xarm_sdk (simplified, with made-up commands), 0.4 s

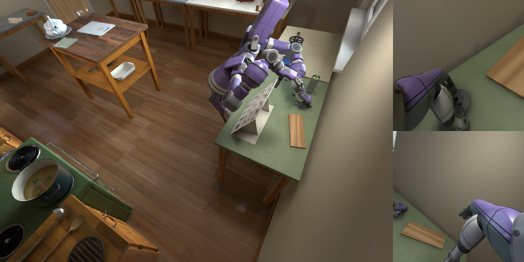R 359 -307 383, 17 0 -98, 98 0 17, 96, tips 15 -12 123, 21 106 124, 4 106 125, -13 107 122. L 551 -8 -26, 0 0 -100, -100 6 0, 23, tips 16 -20 106, 17 -74 107, 6 -43 75, -10 -40 66. Base. Camera 263 -1229 1119, -30 51 -81, 91 40 -8
right.set_servo_cartesian([358.6, -306.8, 383.4, 170.0, 0.0, 90.2])
right.set_gripper_position(850)
right.move_thumb(14.9, -12.0, 123.1)
right.move_index(21.1, 105.6, 124.2)
right.move_middle(4.0, 106.3, 125.3)
right.move_ring(-12.5, 106.7, 121.6)
left.set_servo_cartesian([550.9, -7.5, -25.8, 179.9, 0.1, -93.4])
left.set_gripper_position(207)
left.move_thumb(16.2, -20.2, 106.2)
left.move_index(16.6, -73.6, 107.2)
left.move_middle(6.1, -43.5, 74.8)
left.move_ring(-9.9, -40.1, 65.7)
base.move(0.0, 0.0, 0.0)

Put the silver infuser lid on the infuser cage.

left.set_servo_cartesian([550.9, -7.4, -25.7, 179.9, 0.1, -93.4])
left.set_gripper_position(141)
left.move_thumb(17.2, -25.1, 106.2)
left.move_index(17.8, -67.6, 107.2)
left.move_middle(6.0, -43.5, 75.1)
left.move_ring(-9.9, -40.2, 65.6)
